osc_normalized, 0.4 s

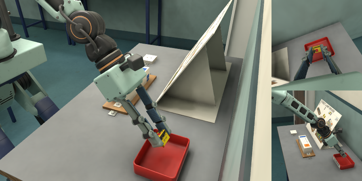R 734 -54 883, 61 0 -79, 0 -100 0, 31. Camera 906 -416 1258, -45 71 -54, 86 52 -3

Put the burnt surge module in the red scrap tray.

[0.003, -0.007, -0.020, 0.000, 0.000, 0.015, 0.76]
